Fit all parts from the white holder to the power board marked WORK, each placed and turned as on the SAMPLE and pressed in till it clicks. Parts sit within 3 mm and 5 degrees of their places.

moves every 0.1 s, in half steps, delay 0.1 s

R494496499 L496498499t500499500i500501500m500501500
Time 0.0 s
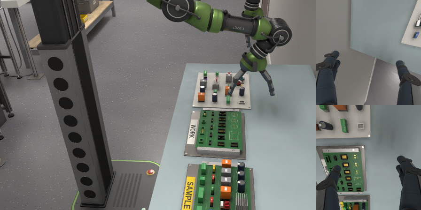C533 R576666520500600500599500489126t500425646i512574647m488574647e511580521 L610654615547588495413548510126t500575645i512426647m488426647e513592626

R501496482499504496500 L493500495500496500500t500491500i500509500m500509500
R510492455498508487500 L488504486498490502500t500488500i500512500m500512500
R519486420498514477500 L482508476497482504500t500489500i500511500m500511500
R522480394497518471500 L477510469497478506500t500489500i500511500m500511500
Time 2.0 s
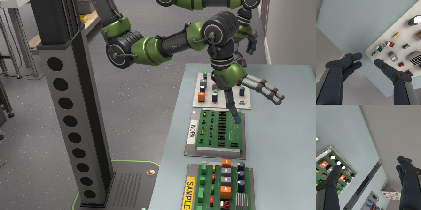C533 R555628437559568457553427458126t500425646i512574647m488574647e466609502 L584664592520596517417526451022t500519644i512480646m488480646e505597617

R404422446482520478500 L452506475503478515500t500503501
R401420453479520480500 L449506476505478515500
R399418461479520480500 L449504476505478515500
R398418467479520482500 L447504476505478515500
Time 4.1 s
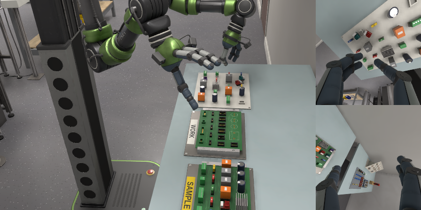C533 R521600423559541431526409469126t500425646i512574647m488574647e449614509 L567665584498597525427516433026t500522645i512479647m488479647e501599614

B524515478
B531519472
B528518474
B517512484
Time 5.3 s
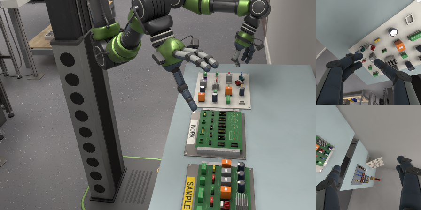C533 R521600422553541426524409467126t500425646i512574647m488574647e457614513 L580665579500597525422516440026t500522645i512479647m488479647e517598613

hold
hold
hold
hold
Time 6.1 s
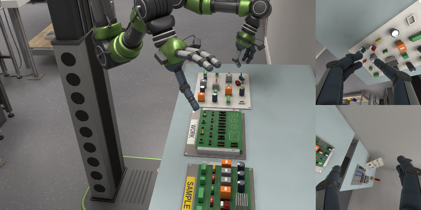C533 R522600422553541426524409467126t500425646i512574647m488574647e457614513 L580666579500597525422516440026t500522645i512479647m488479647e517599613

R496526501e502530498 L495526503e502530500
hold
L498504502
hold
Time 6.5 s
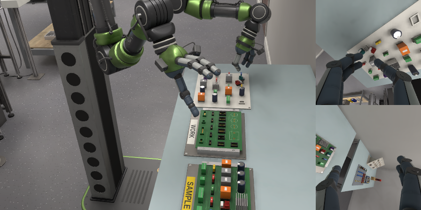C533 R521605422553541426524409467126t500425646i512574647m488574647e457620513 L580671579500597525422516440026t500522645i512479647m488479647e516604614

hold
L495504505502502502500
L492514509501502504500
L486536512504504509500
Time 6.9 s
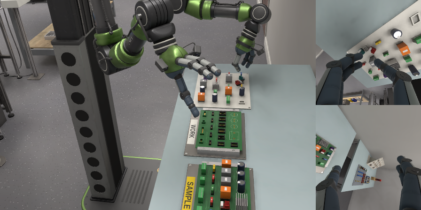C533 R521605422553541426524409467126t500425646i512574647m488574647e457619513 L579672579499597526421515440026t500522645i512479647m488479647e517604613

L483556515504504511500
L485562516504504511500
L488556512503502507500
L495538507501502504500
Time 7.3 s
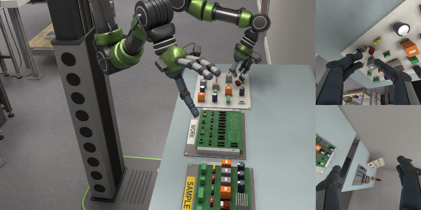C533 R521605422553541426524409467126t500425646i512574647m488574647e457619513 L577680581494596528419512442026t500522645i512479647m488479647e519602612

R497498504 L495524505
L497510504
hold
hold
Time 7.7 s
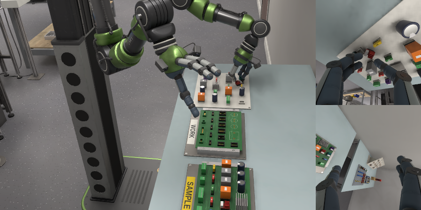C533 R521605422553541426524409467126t500425646i512574647m488574647e457620513 L577685582493595529419511443026t500522645i512479647m488479647e522600611

hold
L500510502504500501500
L498520502506498503500
L498524502
L497520504
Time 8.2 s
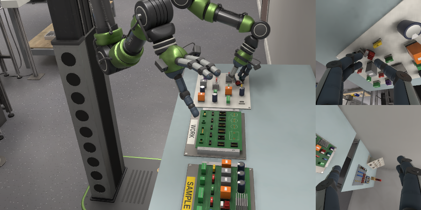C533 R521605422553541426524409467126t500425646i512574647m488574647e457620513 L577686582492595530419512443026t500522645i512479647m488479647e524598610

L497514504
L497508506
hold
hold
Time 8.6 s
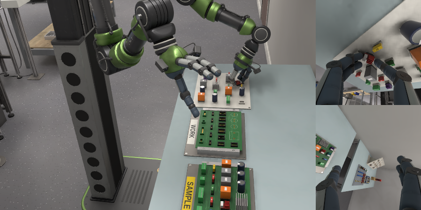C533 R521605422553541426524409467126t500425646i512574647m488574647e457620513 L577690582491595531419511442026t500522645i512479647m488479647e527594609

L497498504
Lt500497500i500504500m500504500
Lt500496500i500505500m500505500
Lt500496500i500505500m500505500
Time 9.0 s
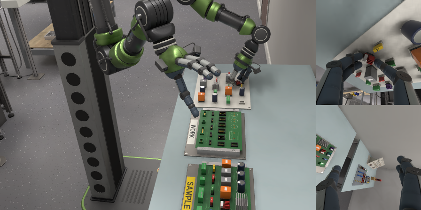C533 R521605422553541426524409467126t500425646i512574647m488574647e457620513 L577690582491595531419511442025t500521645i512480647m488480647e527594609

Lt500496500i500505500m500505500
Lt500498499i500502499m500501499
Lt500495498i500504498m500502499
Lt500493497i500507497m500504498
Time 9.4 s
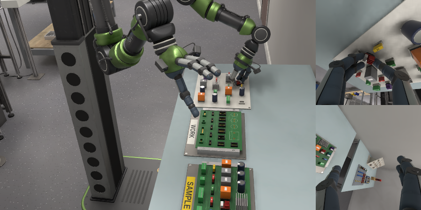C533 R521605422553541426524409467126t500425646i512574647m488574647e457620513 L577690582491595531419511442018t500518645i512482647m488485646e527594609

hold
Lt500494498i500508497m500504499
L498492502i500509497
L497484504
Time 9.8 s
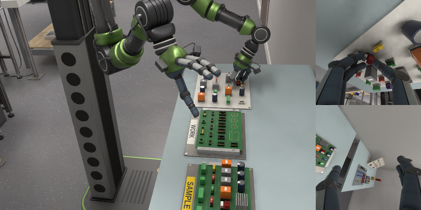C533 R521605422553541426524409467126t500425646i512574647m488574647e457620513 L577690582491595531419511442014t500517644i512482647m488489645e527594609

L495474503
L497462504
L498442502
L498422502500500498500
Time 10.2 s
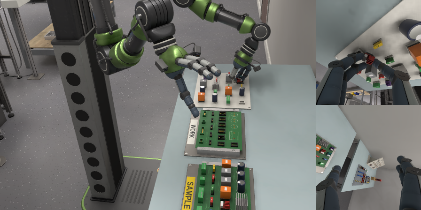C533 R521605422553541426524409467126t500425646i512574647m488574647e457620513 L577686582491595531419511442014t500517644i512482647m488490645e524598610

L497422504496496491500
L495434505491490482500
L493444505488486475500
L495450503487488471500
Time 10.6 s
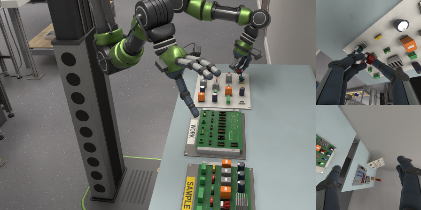C533 R521605422553541426524409467126t500425646i512574647m488574647e457620513 L577674582495596528421514440014t500517644i512482647m488490645e516604614

L508464491487502473500
L520480477488520475500
L529490465490534478500
L532492459492538478500
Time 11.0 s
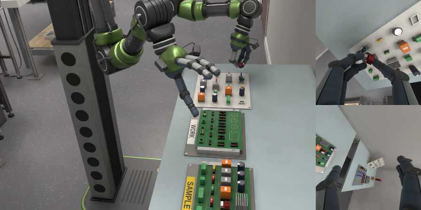C533 R521605422553541426524409467126t500425646i512574647m488574647e457620513 L579667580513597520423522440014t500517644i512482647m488490645e508610617

L530490459492540478500
L528488458492540476500
L524488458492542476500
L522486457492542478500
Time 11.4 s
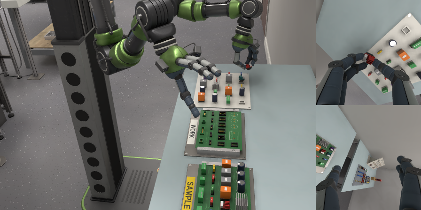C533 R521605422553541426524409467126t500425646i512574647m488574647e457620513 L584666573527596511415529456014t500517644i512482647m488490644e508609616

L520486457493542480500
L521484455493542480500
L519484455496542479500
L515484454496542479500
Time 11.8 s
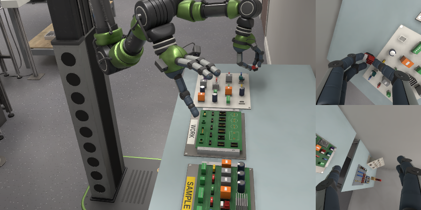C533 R521605422553541426524409467126t500425646i512574647m488574647e457620513 L589663564541591497411540480014t500517644i512482647m488490644e507609613

L513482454498542479500
L508480455497542481500
L507480452497542481500
L504480454497542481500
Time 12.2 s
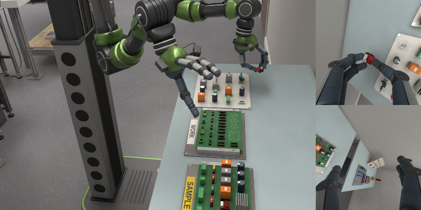C533 R521605422553541426524409467126t500425646i512574647m488574647e457620513 L591661556549586485413549499014t500517644i512482647m488490644e507609612

L502480454499544482500
L501480453501544482500
L499480453501544484500
L494480454501542484500
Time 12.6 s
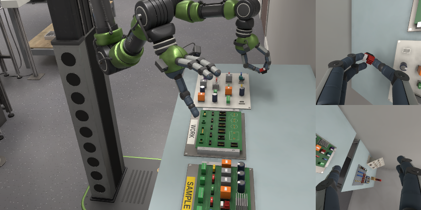C533 R521605422553541426524409467126t500425646i512574647m488574647e457620513 L592657546552580470423559523014t500517644i512482647m488490644e507608609

L492482456501542484500
L490482457501544482500
L490482457503544482500
L485480459503544484500
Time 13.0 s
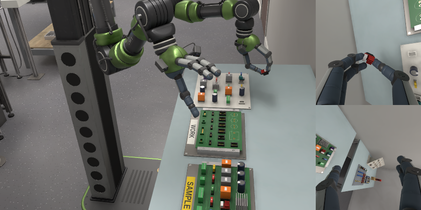C533 R521605422553541426524409467126t500425646i512574647m488574647e457620513 L592654538551576459435565540014t500517644i512482647m488490644e506608607

L485480459505542485500
L483482460505542485500
L481484460505544483500
L478484463507544485500
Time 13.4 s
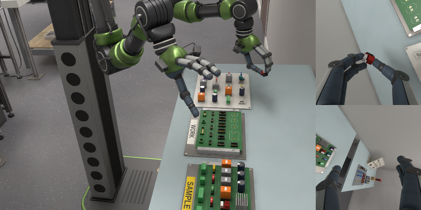C533 R521605422553541426524409467126t500425646i512574647m488574647e457620513 L589651531546572448454569556014t500517644i512482647m488490644e506607605

L478484465507544485500
L478484465507542485500
L476486467509542483500t500495499i500510497
L475486469509542483500
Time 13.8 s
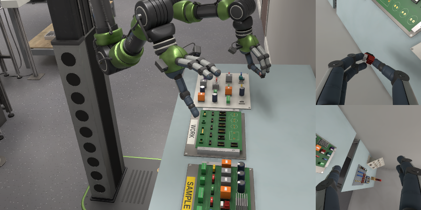C533 R521605422553541426524409467126t500425646i512574647m488574647e457620513 L585649524537571440477570568014t500517644i512482647m488490644e505607603

L473488471511544486500
L472490474511544486500
L474490477511542486500
L474490477511542484500
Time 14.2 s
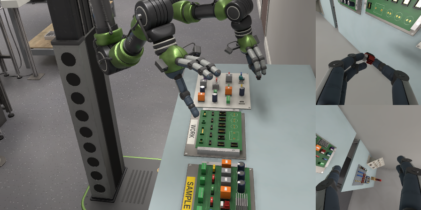C533 R521605422553541426524409467126t500425646i512574647m488574647e457620513 L580647517526572435506566575014t500517645i512483647m488490644e504606601

L473490479513542484500
L471490480513542486500
L473490483515542486500
L473492483515542486500
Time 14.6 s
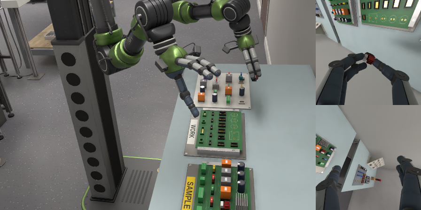C533 R521605422553541426524409467126t500425646i512574647m488574647e457620513 L576646514517574435528559576014t500517645i512483647m488490644e503606599

L474494487515540484500
L474494489515540484500
L473492491517540485500
L475492491517540485500
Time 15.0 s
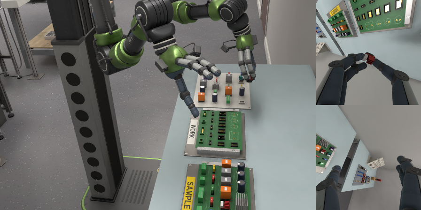C533 R521605422553541426524409467126t500425646i512574647m488574647e457620513 L571645511507580440553548570014t500517645i512483647m488490644e502605597

L477492494519540485500
L477494494519540485500
L478494496519540485500
L480494498519540485500
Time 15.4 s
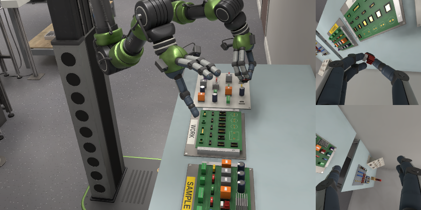C533 R521605422553541426524409467126t500425646i512574647m488574647e457620513 L567644509502585447571536561014t500517645i512483647m488490644e501604595

L482492499519538485500
L482492501521538484500
L483490503521538484500
L485490503521536484500
